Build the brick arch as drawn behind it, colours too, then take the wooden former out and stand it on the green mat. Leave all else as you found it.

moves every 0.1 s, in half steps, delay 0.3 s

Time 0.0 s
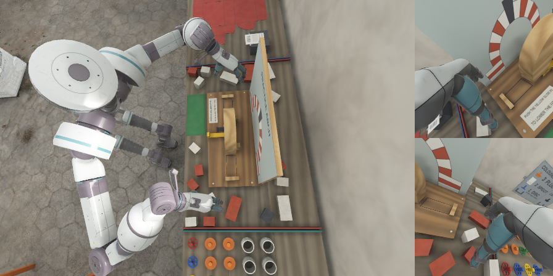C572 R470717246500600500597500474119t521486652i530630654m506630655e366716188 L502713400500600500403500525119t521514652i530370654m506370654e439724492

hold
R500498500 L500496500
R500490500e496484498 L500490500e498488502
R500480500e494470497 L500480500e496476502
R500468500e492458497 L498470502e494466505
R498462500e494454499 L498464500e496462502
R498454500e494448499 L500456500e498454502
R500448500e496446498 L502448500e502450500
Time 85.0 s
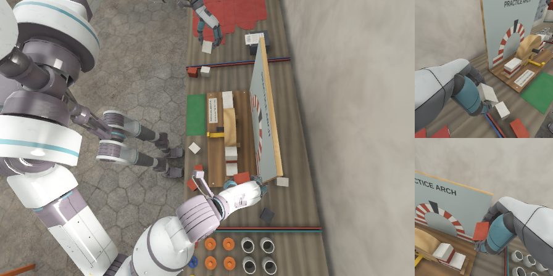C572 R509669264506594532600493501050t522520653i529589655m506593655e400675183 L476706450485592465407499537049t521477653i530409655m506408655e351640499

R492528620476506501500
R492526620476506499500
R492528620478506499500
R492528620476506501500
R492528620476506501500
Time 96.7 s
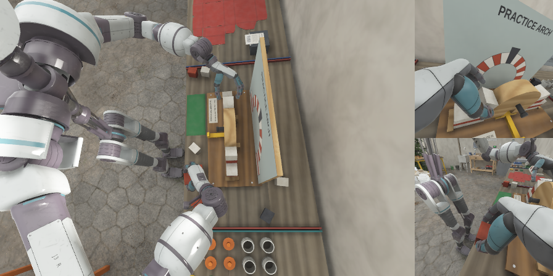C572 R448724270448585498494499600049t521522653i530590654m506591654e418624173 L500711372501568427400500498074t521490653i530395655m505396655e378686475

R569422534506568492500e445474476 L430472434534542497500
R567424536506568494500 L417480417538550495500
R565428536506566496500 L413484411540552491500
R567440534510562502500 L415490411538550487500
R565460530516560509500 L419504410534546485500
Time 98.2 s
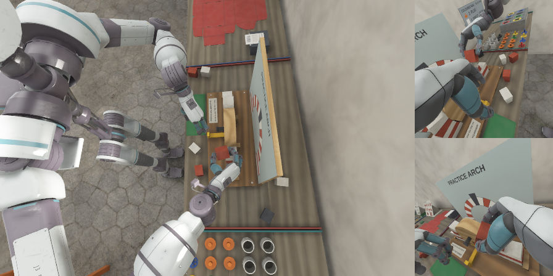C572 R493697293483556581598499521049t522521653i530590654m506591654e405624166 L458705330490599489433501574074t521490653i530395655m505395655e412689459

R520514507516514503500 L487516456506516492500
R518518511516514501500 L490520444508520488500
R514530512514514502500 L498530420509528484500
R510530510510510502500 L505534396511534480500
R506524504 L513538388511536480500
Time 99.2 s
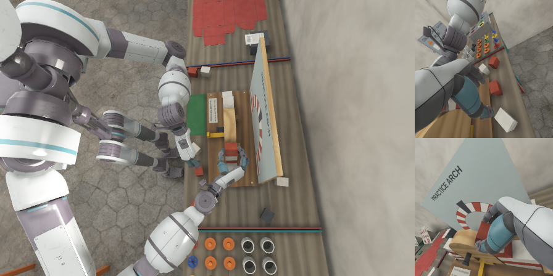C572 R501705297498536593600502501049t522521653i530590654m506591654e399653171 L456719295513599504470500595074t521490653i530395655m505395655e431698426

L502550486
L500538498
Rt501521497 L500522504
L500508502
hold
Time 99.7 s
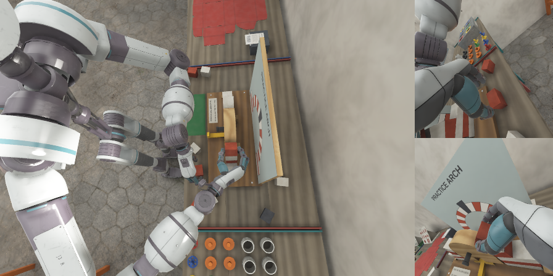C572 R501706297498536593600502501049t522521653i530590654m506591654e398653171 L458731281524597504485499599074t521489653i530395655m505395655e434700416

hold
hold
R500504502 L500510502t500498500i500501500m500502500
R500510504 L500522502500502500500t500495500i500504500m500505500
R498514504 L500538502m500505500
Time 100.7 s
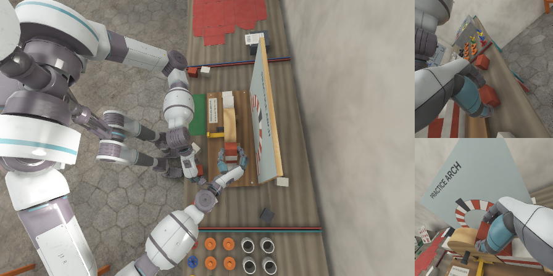C572 R501708298498537593600501502048t521521653i530590654m506591654e398655172 L458742282523597504486500599063t522484653i530400655m505402655e430702417

L500500500t500496500i500506500m500501500
Lt499501500i500506500
Li500503499
Lt500492499i500505499m500505499
Lt502483497i500508498m501507498
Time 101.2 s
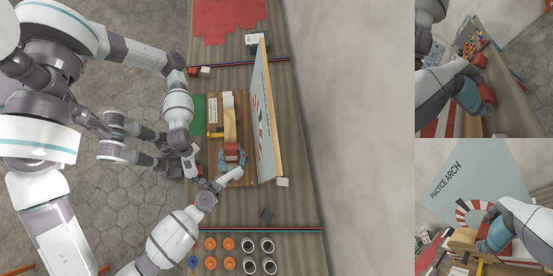C572 R501708298498537593600501501048t521521653i530590654m506591654e398656172 L458745282524597503486501599052t522480654i530408655m505408655e428704418

Rt501510499i500494499m500496499 Lt502478497i500511498m501508498
R500500500498500500500t500501500i500499500m500499500 Lt502480497i500512498
Rt500499500i500501500m500501500 L500494500t501480497m500508498
Ri500501500 L500484500
Ri500501500m500501500 L500466508500498502500
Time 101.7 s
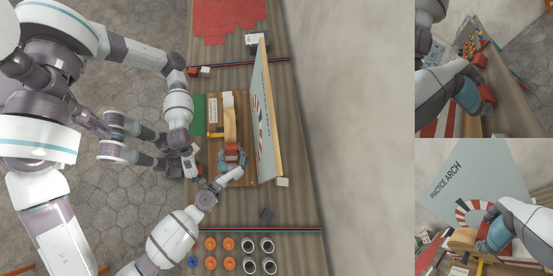C572 R501708298498537593600501501049t521521654i530590654m505591654e398656172 L458745282524597503486501599049t522479653i530410654m506409655e428704418

Rt500499500i500501500m500501500 L501448518500496504500
R500496498t500496500i500505500m500506500 L503432538500490508500
R500494496502500500500t500492500i500509500m500509500e488508498 L506422558500484512500
R498484486t500492500i500511500m500511500e482502495 L508420574499480516500
R495470474500498500500t500495500e480482487 L511420584499478516500
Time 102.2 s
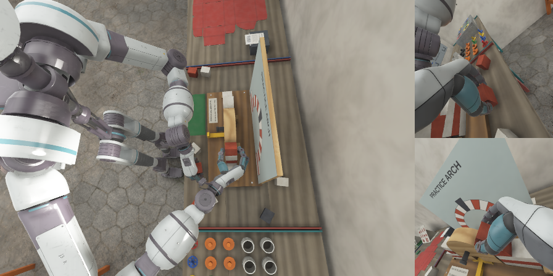C572 R501708298498537593600501501056t521518654i530594655m505594655e399655172 L458735286522598504483500598049t522479653i530410655m506409655e430701421

R493448458492496500500e483442473 L511420588499478518500
R482434445484492499500 L511420590497478518500
R472426435474486499500e471394461 L511426592495476520500
R462416431466482497500e459392463 L515428594493472520500
R458420429460482495500 L523434595491468522500
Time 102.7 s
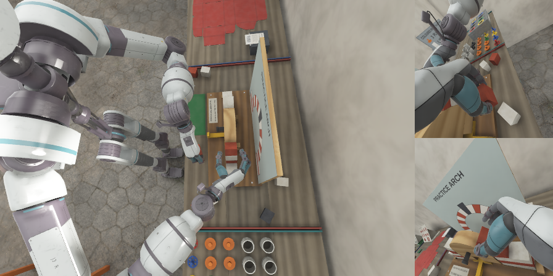C572 R500701292497540592600501503074t521510654i530604655m505605655e395650169 L460717304508600504467499594049t522479653i530410655m506409655e430695432

R458430429456486495500 L531442597487464524500e463460583
R466446431456494495500 L539444595483460525500e453458584
R476474435458508495500 L541450589481460523500
R482502439460518497500 L539462583481462521500t502480497
R490516444462526499500 L540470573481464517500
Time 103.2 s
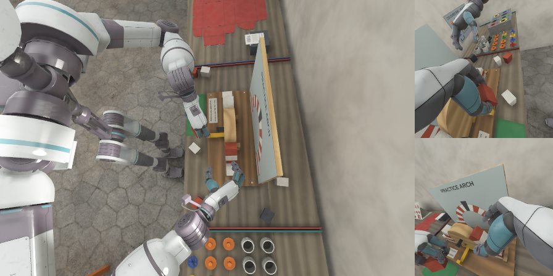C572 R490683273489567574599500514074t521510654i530604655m505605655e384625160 L465700327490599494443499582049t522479653i530410655m506409655e423686452

R496524450464532501500 L542478567480464515500
R497538454466536501500 L546488565480462513500
R491558460464544505500 L560500568476454513500
R483578467462554509500 L574512572472446513500
R475596479464560511500 L584524571470442511500
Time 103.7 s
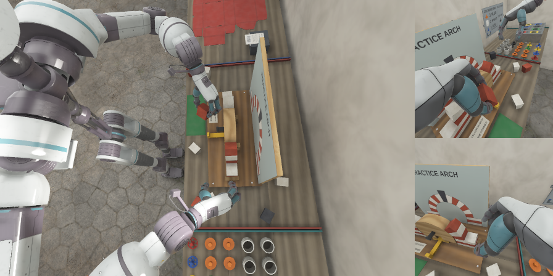C572 R488686257502587549600501493074t521510654i530604655m505605655e374616158 L474692346479593471419500559049t522479653i530410655m506410655e409679469

R472606487468562513500 L584530567470442507500
R470614493471564517500 L574536556474448505500
R470612493473562519500e604606547 L557540540478458503500
R472610495477558521500e596600553 L537542521486472498500
R474602497481550521500e584582551 L520540505494484498500
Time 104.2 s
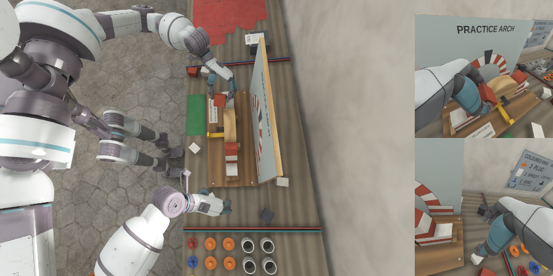C572 R483707248512598519585500447074t521510654i530604655m505605655e384627160 L494696362492581442401501516049t522479653i530410655m506410655e393680476

R480582499487536516500e559562542 L508526498498494498500
R486562498490522512500e537542529 L502518494
R492538500
R496518502 L498500498
hold
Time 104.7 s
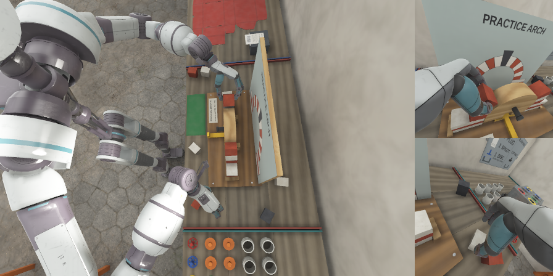C572 R477731245502600501555499416074t521510654i530604655m505605655e404648171 L501705366502575434400501498049t522479653i530410655m506410655e386687473

hold
hold
R500510502t500501500i500499500m500499500 L500502498
R498520502t500505500i500496500m500496500 L500506498
R498532502i500495500m500495500 L498512496
R500538500500498500500t500504500i500495500m500495500 L498512496
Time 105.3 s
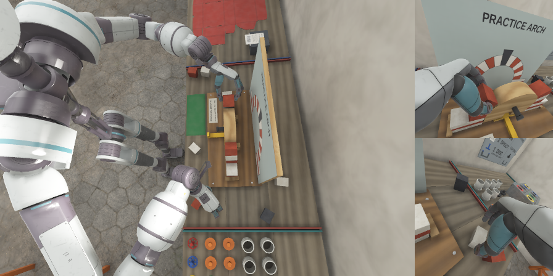C572 R476734246500600499553499415074t521510654i530604655m505605655e406651173 L501705366502576434400501498049t522479653i530410655m506410655e385687472

R500536500t500504500i500495500m500495500 L498512496
R498528500i500495500m500495500 L500510498
Rt500504500i500495500m500495500
R498506500t500504500i500495500m500495500
Rt500504500i500499500m500495500
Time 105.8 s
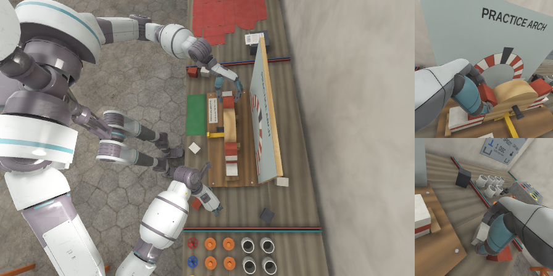C572 R476742246499600499554500416062t521516654i530598655m505599655e407654175 L501708365502576434400501498049t522479653i530410655m506410655e385689471

Rt500504500i500501500m500494500
R500500500t500501500i500499500m500499500
Rt500508499i500494499m500498499
Rt500515497i500489498m501496498
Rt501519496i500488498m501494498 Lt501490499i500506499m500504499
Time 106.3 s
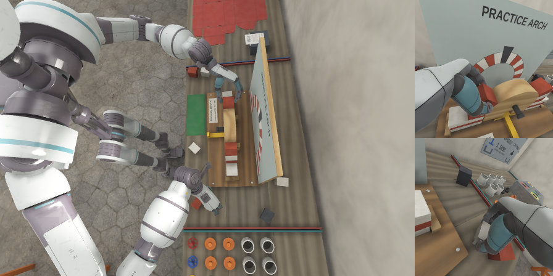C572 R476744246500600499554499416052t522520654i530594655m505592655e406655175 L501708365502575434400501498049t522479653i530410655m506410655e385689471

L500502498502500500500t499500500i500501500m500501500
R502490500t501519497i499487498m500492498 Lt500501500i500499500m500499500
R502476502500498498500
R504454510502490494500 Lt500501500i500499500m500499500
R507434522504480490500e494466484 Li500499500m500499500
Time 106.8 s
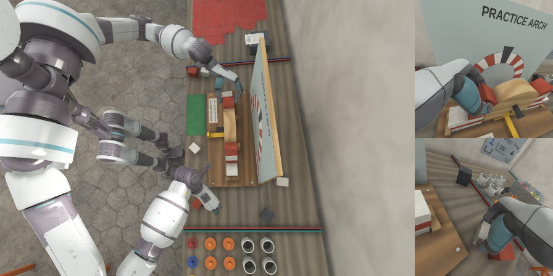C572 R476744246500600499554499416049t522522653i530591654m506592654e406655175 L501709365502576435400501498050t522480654i530409655m506409655e385689471

R513414536505468484500e487456478 L498496502t500504500i500495500m500495500
R515406546509458480500e477450475 L498492504498498500500t500507500i500491500m500491500
R518404549513454480500e467446471 L498478510t500508500i500489500m500489500
R518406551515452480500 L499464516
R522404553519452481500 L490446514504504498500t500502500
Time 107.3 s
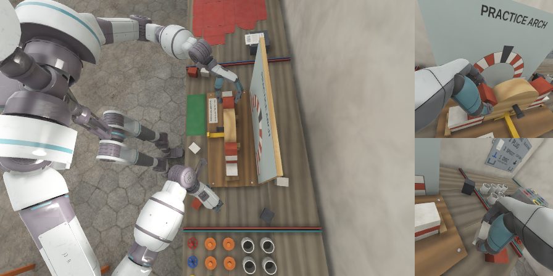C572 R478731250506600502564497423049t521522653i530591654m506591654e405649172 L501709365502576435400501498055t522482654i530406655m506406655e385689471

R522408553525456483500 L476440505512510496500
R528412557536460487500 L458444485522518491500
R532418563544464491500 L437456458532528489500
R536426567548468495500 L424478432536540487500
R540434571548470496500 L423496416534550487500
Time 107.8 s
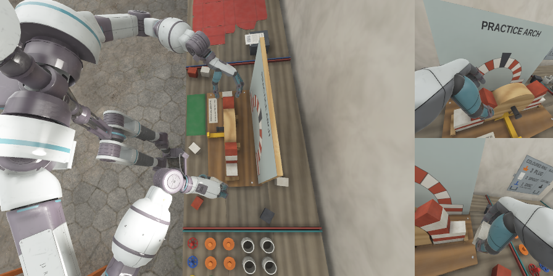C572 R484705266519595524590493457049t521522653i530591654m506591654e394634164 L498697367502579438400503502074t522490654i530396655m506395655e387682477

R544452575542470499500e524498507 L425512410532556489500
R547472585532470499500e551514518 L427524406528558491500
R547496587520472497500e569530530 L433538408524550493500
R543518587510474496500e577542538 L439552414520540493500
R534532573504480496500 L443564418516526496500
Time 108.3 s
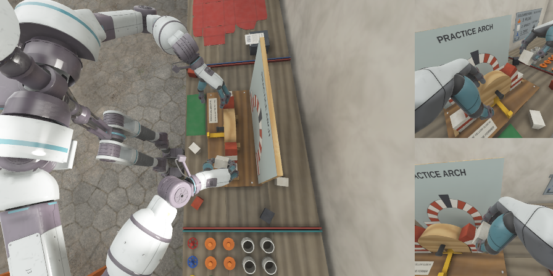C572 R492690284511581557598502480049t521522653i530591654m506591654e395631164 L480694352494592462407509536074t522490654i530395655m506395655e397680474

R524534551502486498500 L447572420512516496500
R513530530502492498500 L452578421510510498500
R504524512 L452582423510508498500
R500512502 L454580427510506498500
R500504498 L458580433510506498500
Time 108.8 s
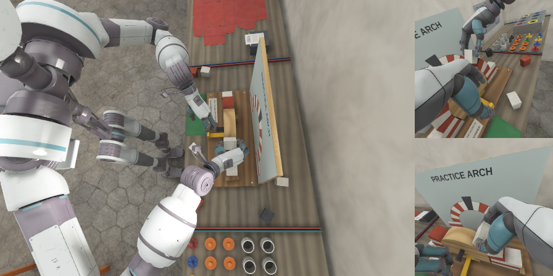C572 R501694303499576565600501501049t521522653i530591654m506591654e411640172 L465708331490598481423505564074t522489654i530395655m506395655e408690460

L466572447508504498500
L477560463504504498500
L487540480502502498500
L496522494
L500510500
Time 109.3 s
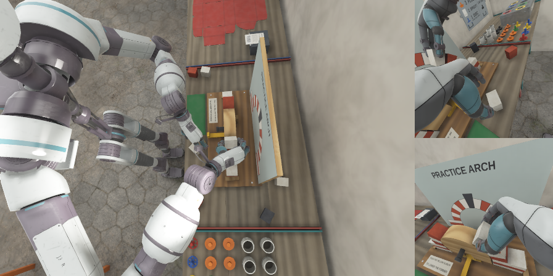C572 R502698304499576566600500502049t521522653i530591654m506591654e412642173 L454730313491599491427500569074t522489654i530395655m506395655e405706442

R500500500
hold
hold
hold
R500502500 L498508500t499497500i500503500m500504500
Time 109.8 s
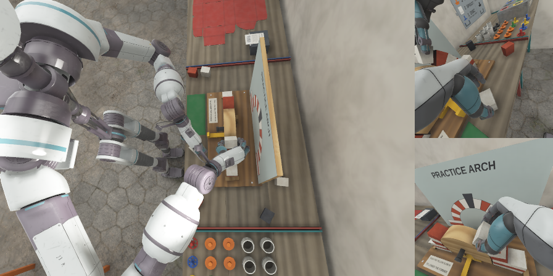C572 R502698305499576566600500502049t521522653i530591654m506591654e412642173 L453734312492599491428500569074t522489654i530395655m506395655e404706442

R500506502 L498520500t499495500i500505500m500505500
R500510502 L498534500m500505500
R500512502500502500500 L500540500t500496500i500505500m500506500
R500512500 L500538500t500497500i500505500m500506500e490502504
R498510502 L500528500t500496500i500505500m500506500
Rt503520497 L502516500t500496500i500505500m500506500
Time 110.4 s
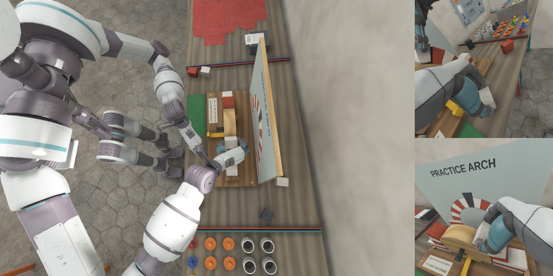C572 R502699305499576565600500502049t521522653i530591654m506591654e413643173 L452739312492599491428500569064t521485654i530400655m506401655e403707442

Lt500496500i500506500m500506500
Lt500496500i500506500m500501500
R500500500 Lt500500499i500506500
Lt500495499i500502499m500503499
Lt501487498i499506498m500506498
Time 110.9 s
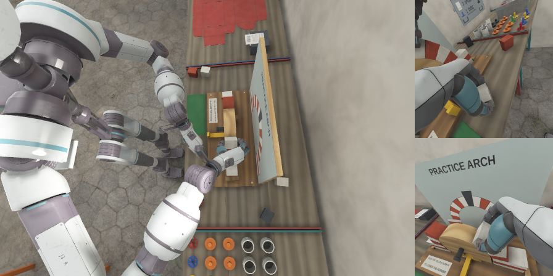C572 R502701305499576566600500501048t522522653i530591655m506591654e413644174 L453744312492599491428500569052t521481654i530408655m506409655e401708442

Lt502480497i499510498m500507498
Rt501510499i500494499m500497499 L500498500t502480497i500511498m500507498
R500500500498500500500t499500500i500499500m500499500 L500494500t501480497i500512498m500508498
Rt500499500i500501500m500501500 L500482504500498502500
R500500502498500500500 L502466510500496502500
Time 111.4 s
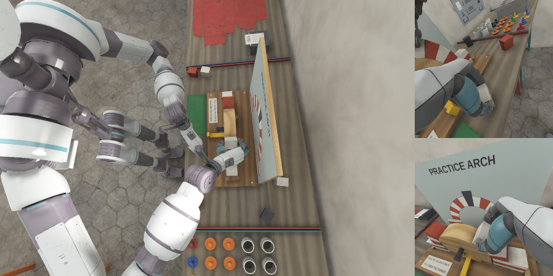C572 R502701305499576566600500501049t522522653i530591655m506591654e413644174 L452744312492599491428500569049t522479653i530410654m505410654e401708442

Rt501500500i500501500m500501500 L507446526498492504500
Rt501500500i500501500m500501500 L511430546498484506500
R500498500t501496500i500506500m500506500 L516418566496478508500
R500494498502500500500t500492500i500509500m500509500 L518414577494474510500
R500482492t500490500i500511500m500510500 L525414585492474510500
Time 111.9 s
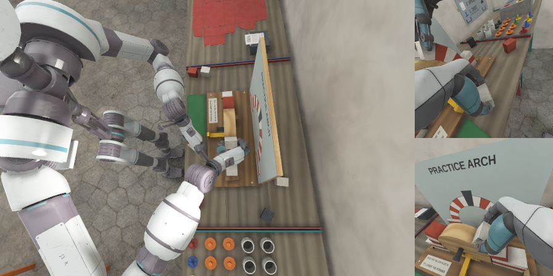C572 R502701305499576565600500501053t522520653i530593655m506593655e413644174 L453736315490599490425499566049t521479653i530410654m505410654e402706444

R500466484t499494500i500507500m500507500 L529414587488478512500
R497454474500498500500t500498500 L531412583482484515500e489432580
R493452464500496502500 L534412579476490515500e483424583
R485466454498490502500 L538414573470492515500e476426577
R470494445498480500500 L544420569468490515500
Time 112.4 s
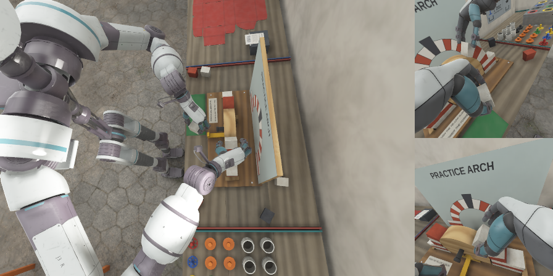C572 R502696303499576565600500501074t522510653i530605655m506604655e412642173 L459715335484597480413496549049t521479653i530410654m505410654e400697458

R460518439498472500500e453450471 L550436560470488513500
R458532437498470500500e455454475 L559456546474482509500
R458540439498472500500 L563474534476478507500
R456546441498472500500 L571488528476472505500
R458544441498470500500 L579496526476470503500
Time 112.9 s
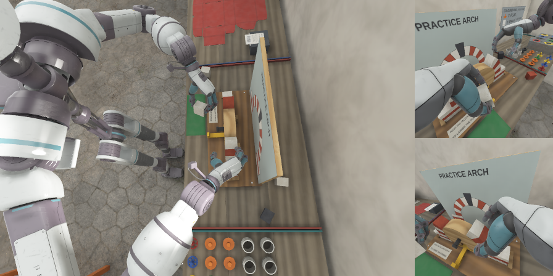C572 R494693290489577563599501516074t522510653i530605655m506605655e402630166 L470695351476586455409497542049t521479653i530410654m505410654e394680476

R456544439498470500500 L581502523478466501500
R450550434496466498500 L585506521478464499500
R444558426496462498500 L581512519478464499500
R442560422496460498500 L562522514484472498500
R441560420496460498500 L540528507490482498500
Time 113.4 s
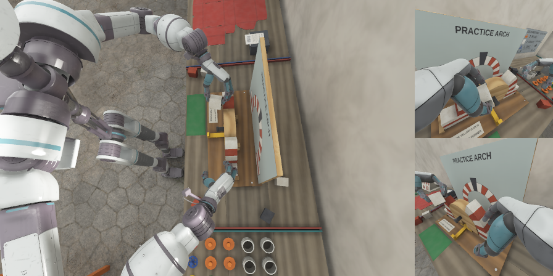C572 R482704275474578557591501540074t522510653i530605655m506605655e392626162 L489692357488574434402500518049t521479653i530411654m505410654e390682476

R441560420496460498500 L518528501
R442560422496460498500 L506520498498496498500
R446560428496464498500 L500508498
R452560437496468498500e506506502
R465554453496476500500
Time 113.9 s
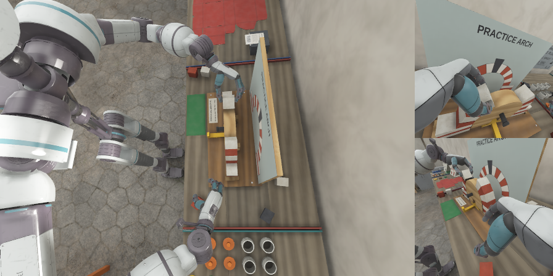C572 R467719254459580543573500569074t522510653i530605655m506605655e385627161 L502698360500567425400502501049t521479653i530411654m505410654e387690469

R477542471496484500500
R490526486
R496514496498496500500
hold
hold
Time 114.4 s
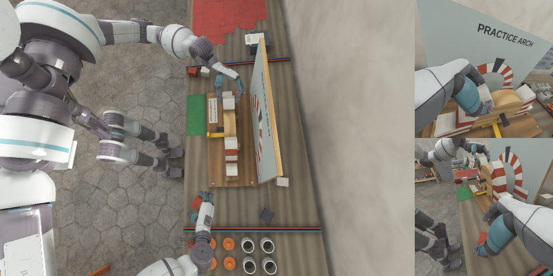C572 R457732241452582532557501582074t522510653i530605655m506605655e385628161 L502698359501566425400502500049t521479653i530411654m505410654e386691469

hold
R500508502t500502500i500498500m500498500 L500504500
R500516502t500505500i500495500m500495500 L500506500
R500528500500498500500m500495500 L500512500
R502534500t500504500i500495500m500495500 L500512500502500500500
R502540500t500504500i500495500m500495500 L500512500
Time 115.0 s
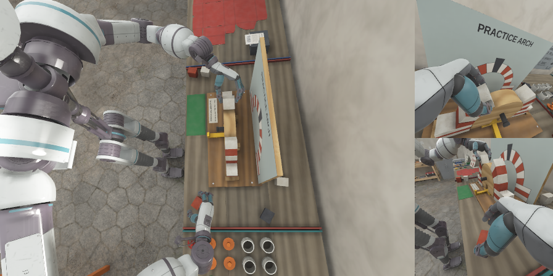C572 R457733241452582531556501583074t522511653i530605655m506605655e386629161 L502699359501566425400502500049t521479653i530411654m505410654e386691469

R500540500i500495500m500495500 L500508500
R500532500500500500500t499504500i500495500m500495500 Lt500480497m501508498
R500524500t499504500i500495500m500495500
Rt500504500i500495500m500495500
Rt500504500i500495500m500495500 L500502500
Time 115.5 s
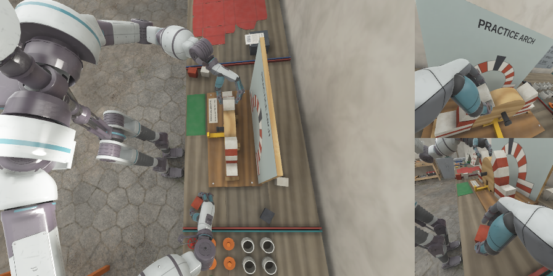C572 R457742241451582531555501583059t522517653i530596655m506596655e389634163 L502701359501567426400502500049t522479653i530410654m505410654e386692468

R500500500i500498499m500499499
Rt501511499i500494499m500498499
Rt501519497i500490498m500496498
Rt501519497i500489498m500494499 L500500500500500500500
Rt501520496i500487497m500492498
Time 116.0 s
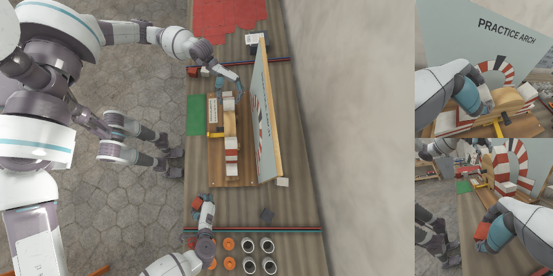C572 R457745241451582531555501583051t521520654i530591655m506591655e390635163 L501702359501567426400502500048t522479653i530410655m506410655e385692468

hold
Ri500487498 Lt498480497
R500498500 Lt499488499i500507499m500505499
R500494500 L500500500502500500500t500498500i500501500m500501500
R502486502 L500502500t500501500i500499500m500499500
R502470506500502500500
